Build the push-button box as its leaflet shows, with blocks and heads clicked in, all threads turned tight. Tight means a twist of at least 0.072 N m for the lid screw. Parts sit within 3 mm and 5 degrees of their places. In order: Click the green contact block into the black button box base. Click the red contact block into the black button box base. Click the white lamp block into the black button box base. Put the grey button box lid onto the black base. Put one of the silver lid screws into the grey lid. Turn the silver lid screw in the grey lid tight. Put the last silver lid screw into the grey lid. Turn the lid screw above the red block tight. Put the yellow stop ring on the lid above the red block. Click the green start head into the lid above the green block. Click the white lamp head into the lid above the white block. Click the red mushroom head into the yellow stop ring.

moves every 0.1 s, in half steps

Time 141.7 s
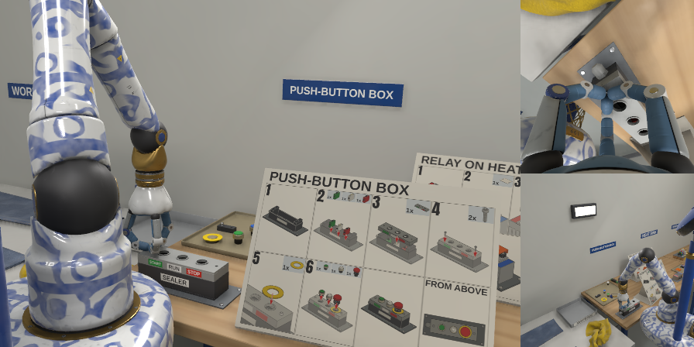C514 R443602491500600499600500492004t500489632i508505631m492504632e421475448

R502504500500532500500
R502504500500532500500
R502504500500532500500
R502504500500530498500
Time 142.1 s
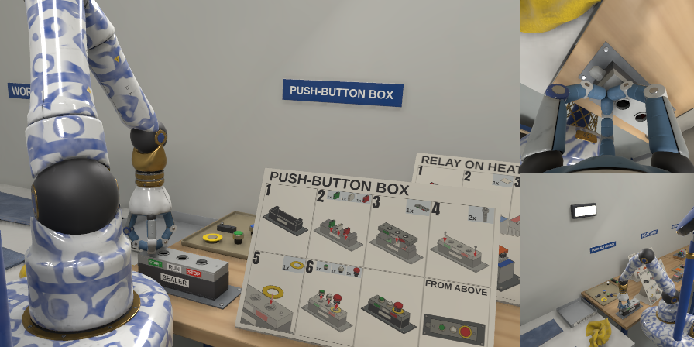C514 R443602491499600499596501472004t500489632i508505631m492504631e419475448

R502504500500532498500
R502504500500532500500t500504498i496499498m502496499
R502504500498528500500
R502504500498518500500
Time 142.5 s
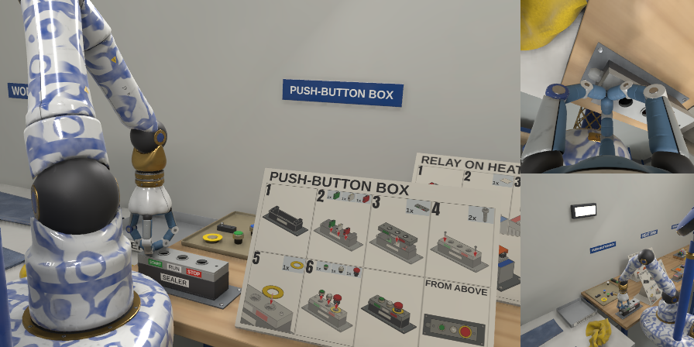C514 R443602491500600499589500454004t500489632i508505631m492504632e417476448

R502504500500510500500
hold
hold
R502504500500514500500
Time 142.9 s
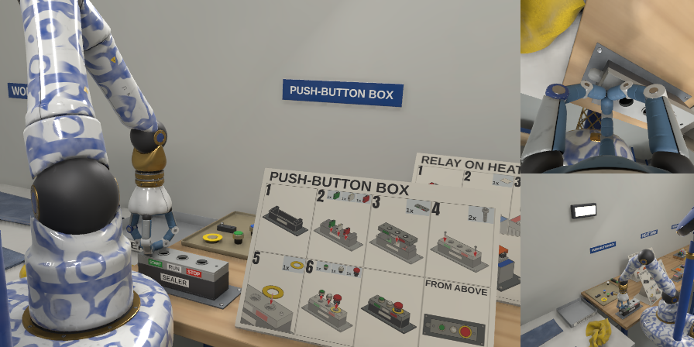C514 R443602491499600499588500452004t500489632i508505631m492504632e417476448

R502504500500524498500
R504504500500530498500
R504504500500532500500
R504504500500532500500
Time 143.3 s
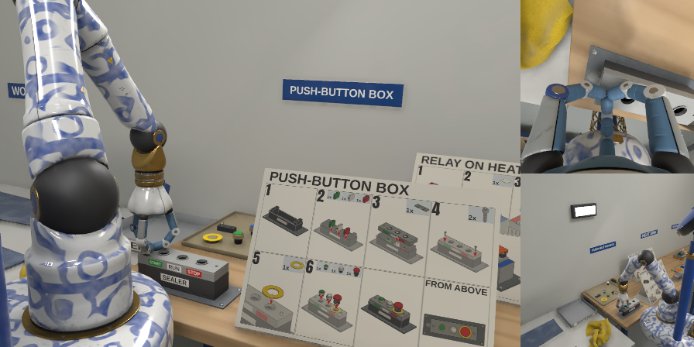C514 R443602491499600499577500436004t500489632i508505631m492504632e415476448

R502504500498532500500
R502504500498532500500
R502504500500532500500
R504504500500532498500
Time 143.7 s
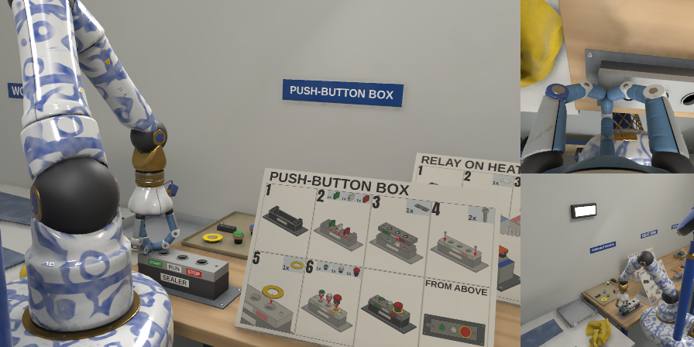C514 R443601491499600499561500421004t500488632i507505631m492504632e413477448

R504504500500532498500
R504504500500532498500
R502504500500532500500i498500499
R502506500500530500500
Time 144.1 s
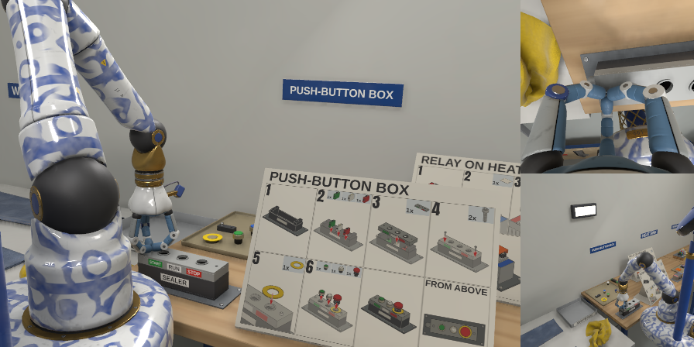C514 R443601491500600499544499410004t500489632i507505631m492504632e411478448

R504506500500532500500
R504504500500532498500
R504504500500532498500e478514505
R504504500500532500500
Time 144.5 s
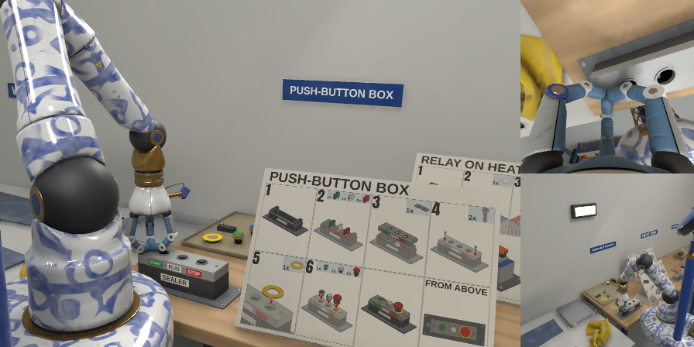C514 R443601491500600499524499403004t500488632i507505631m492505632e408479448

R504506500500532500500
R504506500500530500500
R502504500498530498500
R504504500498532498500t500505497i499499499m503494497
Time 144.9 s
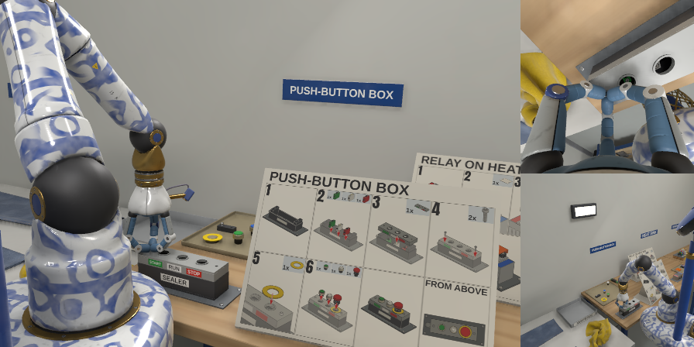C514 R443601491500600498504498400004t500489632i506505631m492505632e405481449

R504506498500530498500
R504504498500520500500t500506496i498498498m504493496
R504504500500510500500
Rt500508496i496498498m505492495
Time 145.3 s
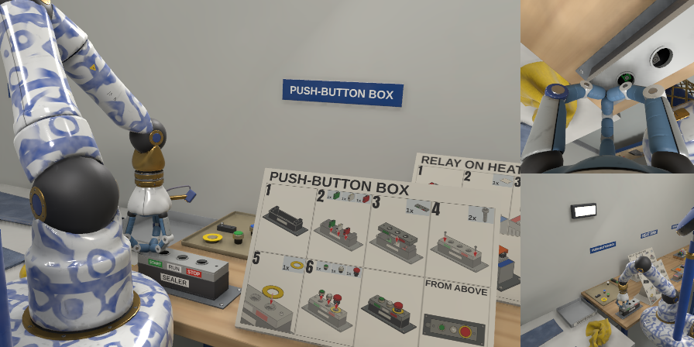C514 R443602491500600499493499400004t500488632i507504631m491505631e404482449

hold
R504504500500504500500t500509495i495497497m507491494
R504504500500512500500
R504504498500522500500t500510494i494496496m508489493
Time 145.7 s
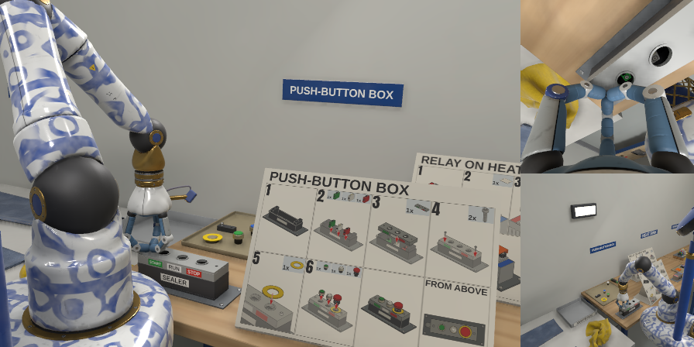C514 R443601491500600499488499401004t500489632i507504631m491505632e403482449

R504504498500526498500i493495495m508489492
R504506498500528498500t500511493i492495494m509489491
R504506498500528500500
R504506498500528500500t500512492i491495493m510488490
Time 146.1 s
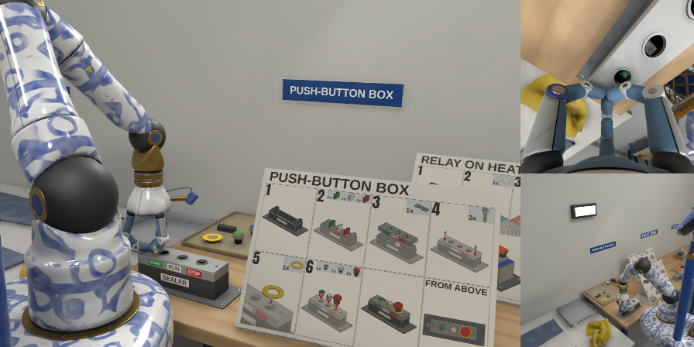C514 R443601491500600499471499404004t500489632i507504631m491505632e401483449

R504506498498528500500m511488489
R504506498498528498500t500513491i490495492m512487488
R504506498500528498500i489494492
R504506498500526500500t500514490i488494491m513486487
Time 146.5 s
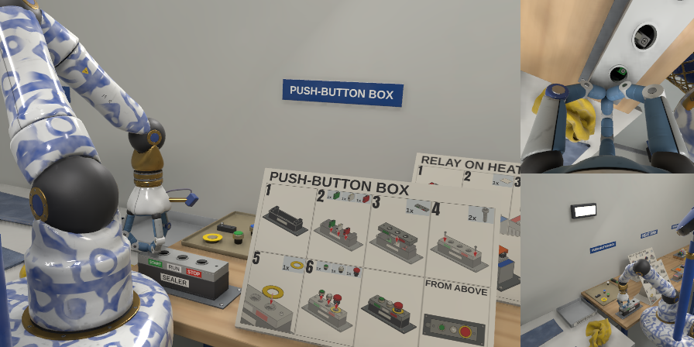C514 R443601491500600499454499411004t500489632i507503631m491505632e399485449

R504506498500526500500
R504506498500528500500t500515489i487495490m514485485
R504506498500528498500
R504506498500526498500t500516488i486494489m515484484
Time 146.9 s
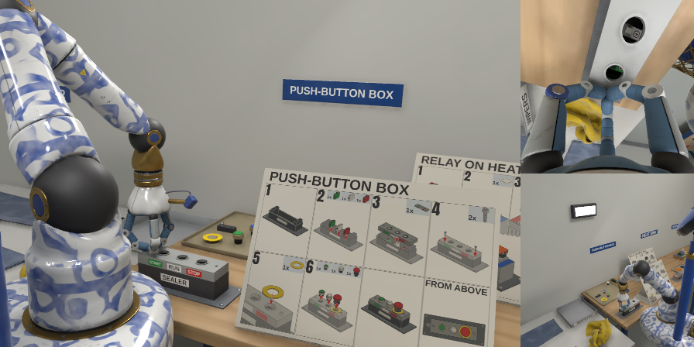C514 R443601491500600499440499420004t500489632i507503631m491505632e397486449

R504506498500518500500
Rt500517487i485494488m516483482
hold
Rt500518486i484494487m517482481
Rt500514489i487495490m515488486
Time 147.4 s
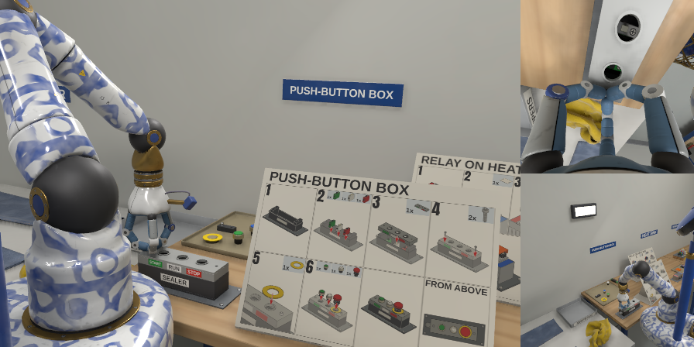C514 R443601491500600499436499423004t500489632i507503631m491505632e397487450

R504504500t500505497i495498497m505495496
R504504500498500500500t500499500i501500500m500500501
Rt500498500m499500500
R502504500500500500500t500497500i502501500m498501500
R502504502500498500500t500497500i503502500m498501500
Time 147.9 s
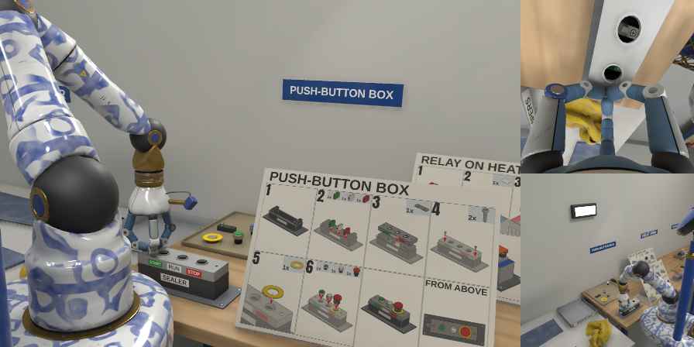C514 R443602491500600498437498422006t500488631i508503631m490506631e397487450

R502502502500492500500t500496501m498501501
R502502502500456500500m498501501
R500500500502418500500m498501501
R500500500500398502500t500497502
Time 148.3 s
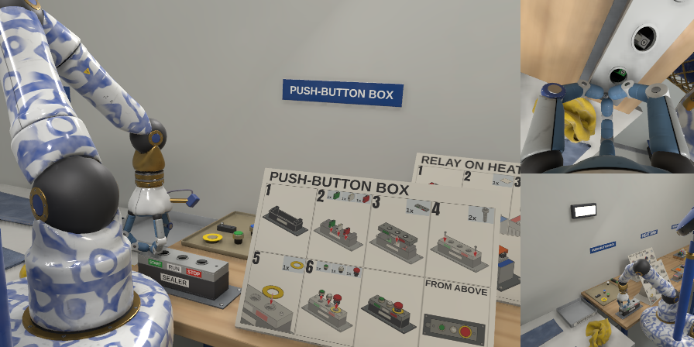C514 R443602491500600499464499407010t500485631i510505631m489506631e401484449

R500500500500394502500m498502501
R500502502500394502500m499501501e538480498
R498502502500392502500t500498502
R498502500500392502500
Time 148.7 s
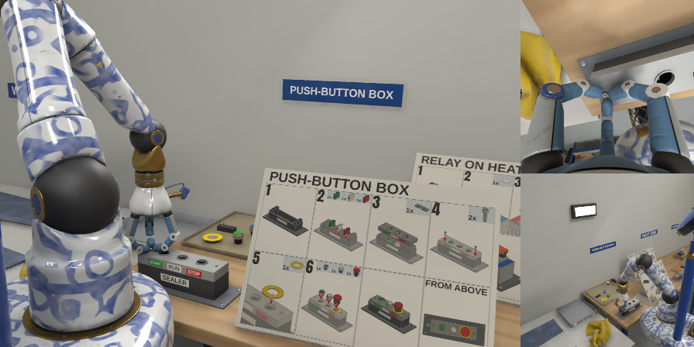C514 R443602491500600499539499408012t500484631i510505631m487507632e409479449

R500504500500394502500
R500504500500394502500m500500501
R500502500500392502500
R500502498500392502500
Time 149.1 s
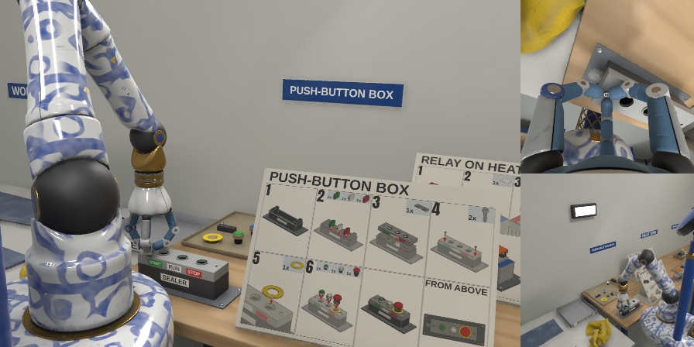C514 R443602491500600499593500462012t500484632i510505631m488506632e418476448

R500502498500400502500t500499502m500501501
R500502500500436502500
hold
R500504498500496500500m500501501
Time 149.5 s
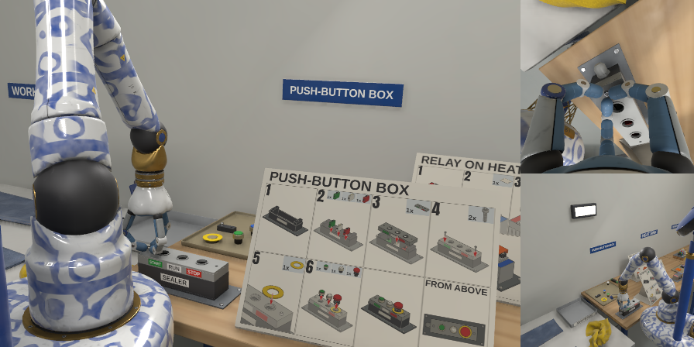C514 R443602491499600499600501510011t500484632i510505631m488507632e423474447

Rt500502502i499500502m502500501
Rt500504501i497499502m504498501
Rt500504500
Rt500502500i501501500m504497500
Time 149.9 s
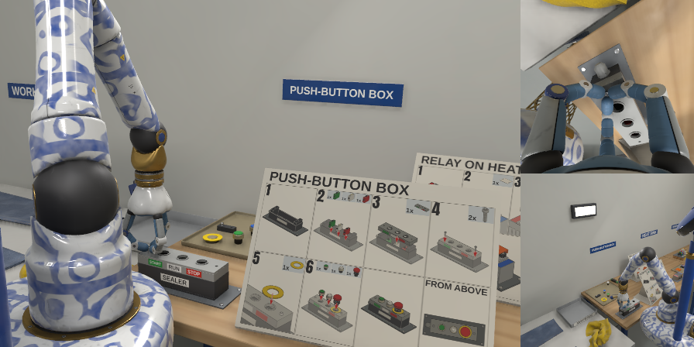C514 R443602491499600499599501510006t500488632i509505632m491505632e423474447

Rt500499500m504498500
Rt500501499i498500499m501499499
Rt500503498i494497497m503498497
R500504500
Ri495497498
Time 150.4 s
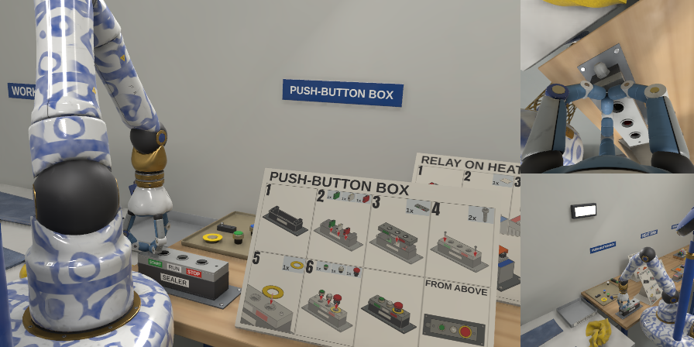C514 R443602491499600499599501510004t500489631i509505632m492504631e423474447

Rm504498498
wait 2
R500504500498514500500
R500504500498526500500
R500504500500532500500i495498498
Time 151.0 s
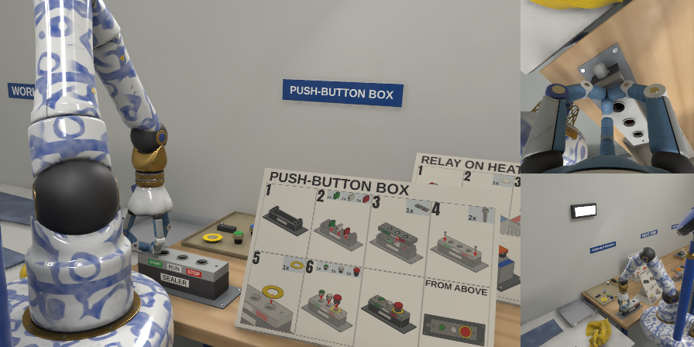C514 R443602491499600499600501502004t500489632i509504632m492504632e422474448

R500504498500532498500
R500504498500532498500
R500504500498530500500
R500504500498530500500
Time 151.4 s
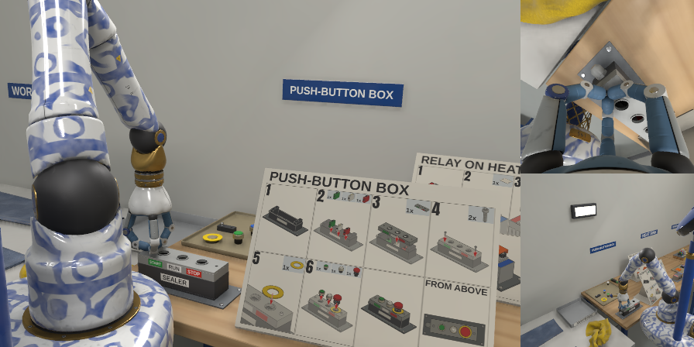C514 R443602491499600499598500482004t500489631i509504632m493505632e420475447

R500504500500532500500e480508505
R500504498500532500500
R500504498500532500500
R498504498500532498500
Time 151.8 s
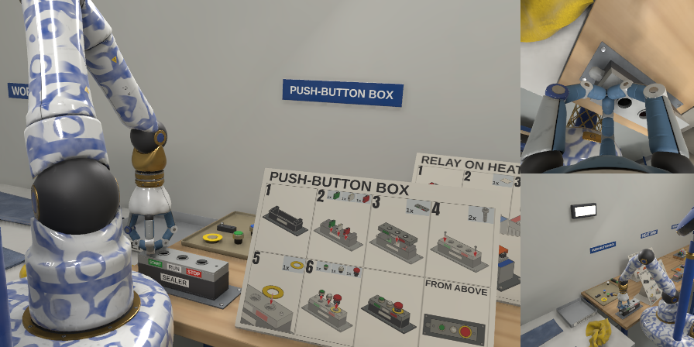C514 R443602491499600499592500462004t500489631i509504632m493506632e417476448

R498504498500532498500i494500497m503496497
R498504500498530500500
R500504500498530500500
R500504500500532500500t500502500m503494497
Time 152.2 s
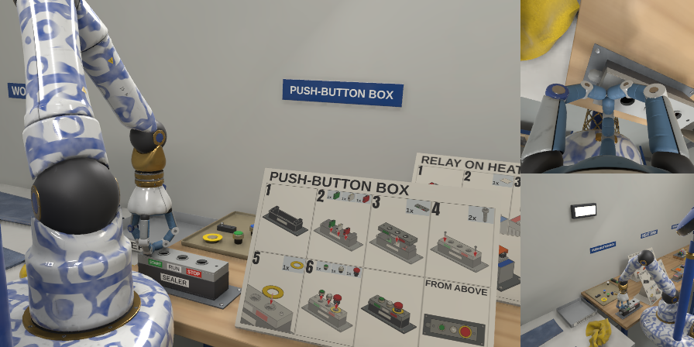C514 R443602491500600499583500443004t500489631i509504632m493506632e415476448

R498504498500532500500
R498504498500532500500
R498504500498532498500
R498504500498532498500
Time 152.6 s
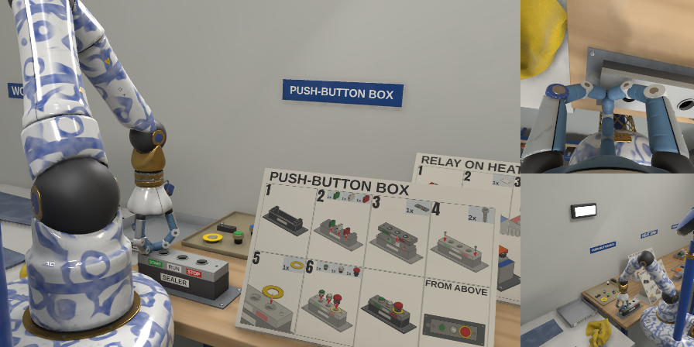C514 R443602491500600499569499427004t500489632i508505631m493505632e413477448

R498504500500530500500
R498506500500532500500
R498506500500532500500
R498506500500532500500
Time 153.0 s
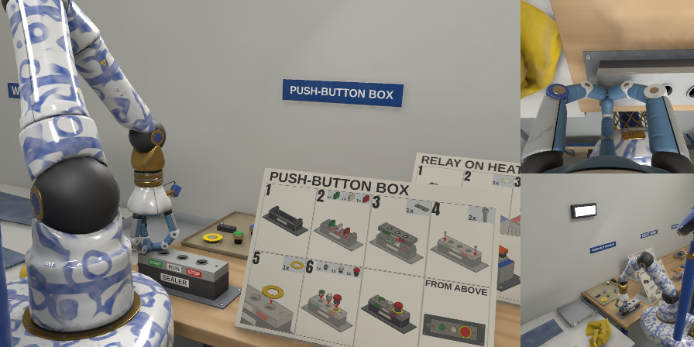C514 R443601491500600499552499415004t500489632i509505632m493505632e411478448

R498506500500532500500
R498506500498530498500
R498506500498530498500
R498506500500532500500
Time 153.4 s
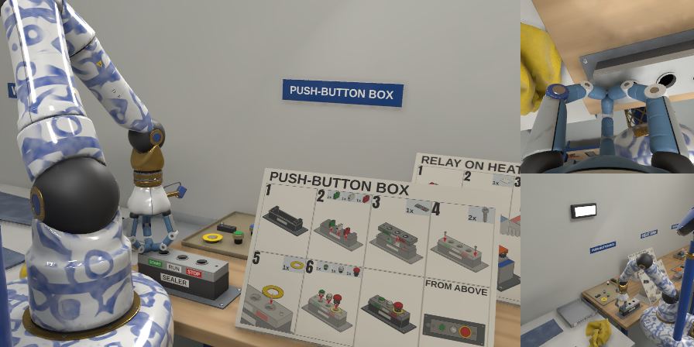C514 R442601491500600499534499406004t500489632i509505632m493505631e408479448

R500506500500530500500
R500506500500520500500
hold
hold
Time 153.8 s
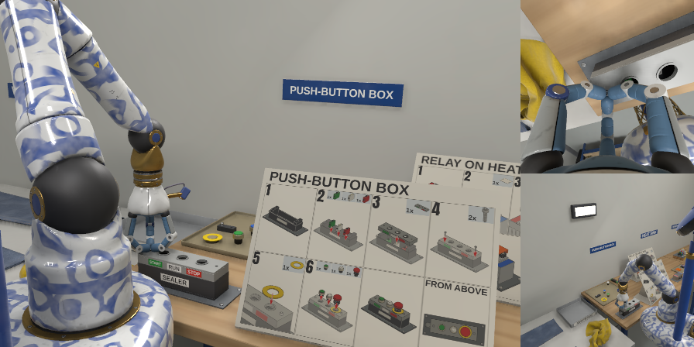C514 R442601491500600499521499402004t500489632i509505632m493504631e407480448

R498506500500514500500
R498506500498526500500
R500506500498530500500
R500506502500530498500
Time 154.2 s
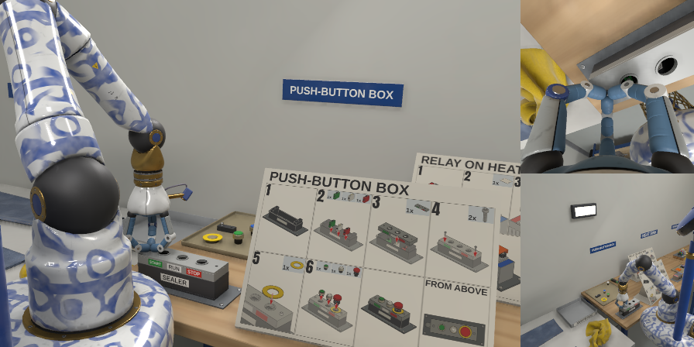C514 R442601491500600499508499400004t500489632i509505632m493504631e405481449

R500506500500530498500
R498506500500530500500
R500506502500530500500
R500506502500530500500
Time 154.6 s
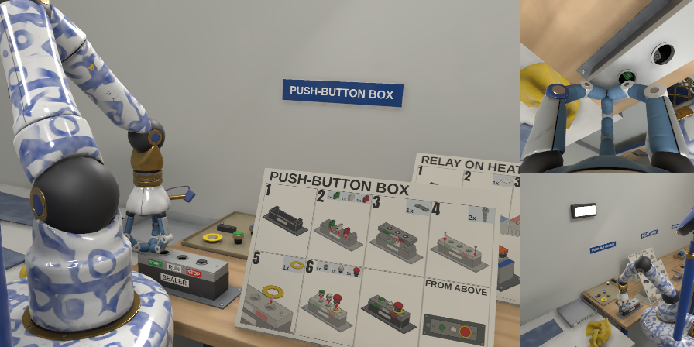C514 R442601491500600499488499401004t500489632i509505631m493504631e403482449

R500506502500530500500
R500506502500530500500
R500506502500530500500
R500506502498530500500
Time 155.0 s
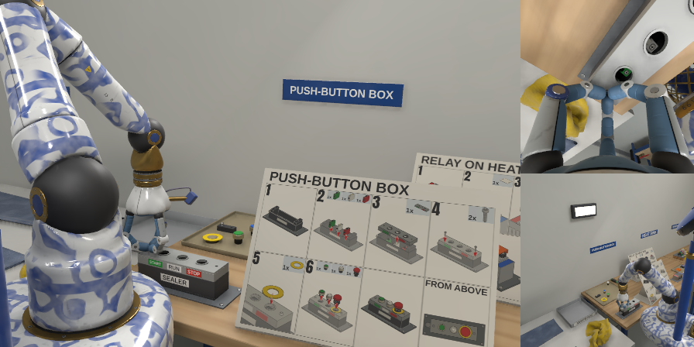C514 R442601491500600499469499405004t500489632i509505632m493504631e401484449

R500506502498532498500
R500506502500532498500
R500506502500530500500
R500506502500530500500
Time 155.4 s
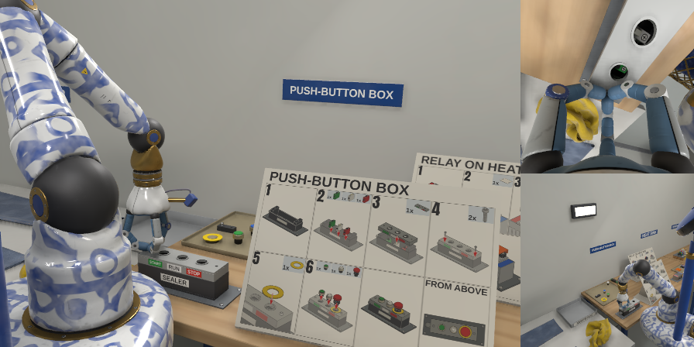C514 R442601491500600498450499413004t500489632i509505631m493505631e398486450

R500506502500530500500
R500506502500528500500
R500506502500520500500
hold
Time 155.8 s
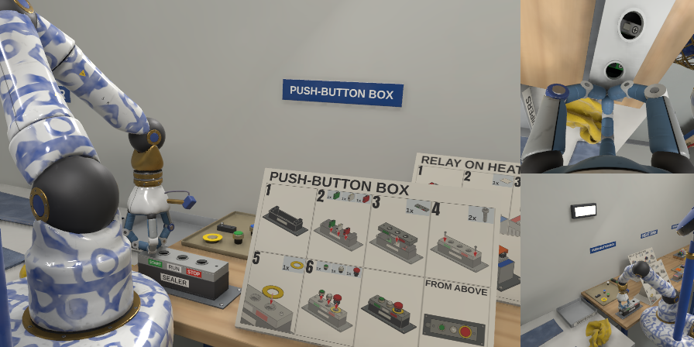C514 R442601491500600498436499423004t500489632i509505632m493505631e397487450

hold
R502506500500500500500t500502499i496500499m502497499
R504506500t500501500i499500500m501499500
R504504500500498500500t500499500i501500500m499500500
